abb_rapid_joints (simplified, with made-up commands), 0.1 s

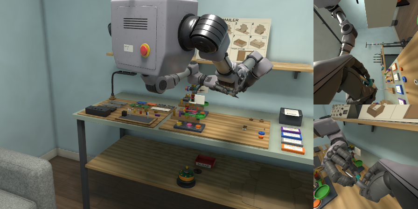R joints 51 -9 54 35 -95 -24, 615 -40 985, -44 27 -86, 65 75 -10, 11, tips 15 33 125, 22 60 125, 5 57 125, -12 43 56, -28 40 51. L joints 31 -3 74 81 -89 -129, 591 -9 994, 50 -75 -43, 63 66 -41, 18, tips 15 -27 124, 22 -61 125, 5 -60 124, -12 -43 56, -28 -40 51. Torso joints 591. Base. Camera -745 -732 1377, 69 65 -30, 69 -72 2
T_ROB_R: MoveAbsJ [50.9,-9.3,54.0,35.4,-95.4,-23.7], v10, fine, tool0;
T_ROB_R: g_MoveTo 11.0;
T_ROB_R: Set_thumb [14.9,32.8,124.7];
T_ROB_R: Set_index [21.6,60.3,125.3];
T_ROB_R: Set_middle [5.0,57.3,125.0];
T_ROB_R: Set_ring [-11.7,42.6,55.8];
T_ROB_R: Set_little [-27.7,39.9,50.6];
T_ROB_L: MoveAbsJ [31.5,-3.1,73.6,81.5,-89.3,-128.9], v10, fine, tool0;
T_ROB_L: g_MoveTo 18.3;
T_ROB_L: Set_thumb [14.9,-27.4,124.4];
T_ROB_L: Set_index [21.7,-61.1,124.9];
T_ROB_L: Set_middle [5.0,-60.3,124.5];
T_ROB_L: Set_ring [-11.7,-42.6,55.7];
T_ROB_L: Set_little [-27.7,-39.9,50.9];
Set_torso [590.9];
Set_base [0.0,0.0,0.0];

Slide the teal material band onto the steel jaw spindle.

T_ROB_R: MoveAbsJ [51.0,-9.3,54.0,35.5,-95.5,-23.6], v20, fine, tool0;
T_ROB_R: g_MoveTo 0.0;
T_ROB_R: Set_thumb [19.7,63.6,111.8];
T_ROB_R: Set_index [20.7,43.7,119.1];
T_ROB_R: Set_middle [5.0,44.8,118.5];
T_ROB_R: Set_ring [-11.6,42.2,56.2];
T_ROB_R: Set_little [-27.4,39.6,50.8];
T_ROB_L: MoveAbsJ [31.8,-3.3,73.1,81.3,-89.3,-128.9], v20, fine, tool0;
T_ROB_L: g_MoveTo 3.3;
T_ROB_L: Set_thumb [16.2,-47.1,118.5];
T_ROB_L: Set_index [21.8,-53.7,122.3];
T_ROB_L: Set_middle [5.0,-48.8,119.2];
T_ROB_L: Set_ring [-11.6,-42.1,55.7];
T_ROB_L: Set_little [-27.5,-39.9,50.9];
Set_base [-0.2,-0.1,0.0];
